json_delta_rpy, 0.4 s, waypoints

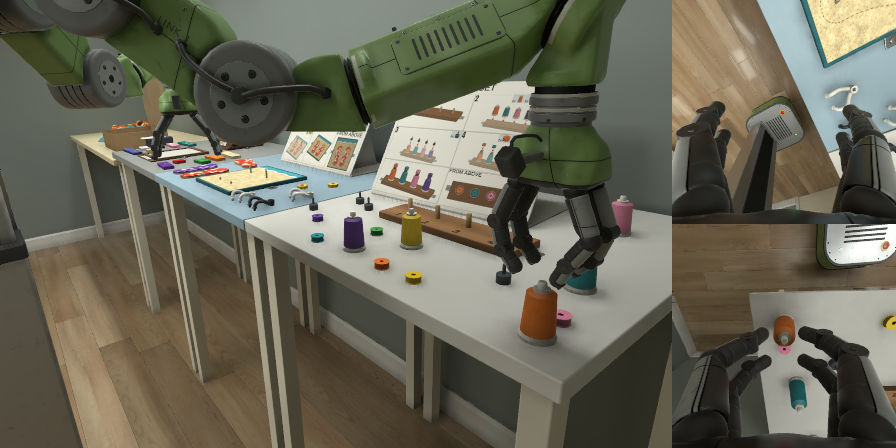R 373 -476 92, 0 0 -100, 4 100 0, 32, tips 18 -24 147, 18 24 147, -18 24 147, -18 -24 146. L 319 405 136, 0 0 -100, 86 -52 0, 126, tips 18 74 147, 18 -74 147, -18 -74 147, -18 74 147. Base. Camera -75 -685 297, 58 75 -32, 78 -63 -5

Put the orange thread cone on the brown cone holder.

{"right": {"position": {"x": 0.1, "y": -0.2, "z": -44.2}, "rotation": {"roll": 0.0, "pitch": 0.1, "yaw": -0.2}, "thumb": {"thumb_x": 0.0, "thumb_y": -0.7, "thumb_z": -0.6}, "index": {"index_x": 0.0, "index_y": 0.4, "index_z": -0.4}, "middle": {"middle_x": 0.0, "middle_y": 0.5, "middle_z": -0.4}, "ring": {"ring_x": 0.0, "ring_y": -0.3, "ring_z": 0.1}}, "left": {"position": {"x": -0.1, "y": 0.0, "z": 0.0}}}
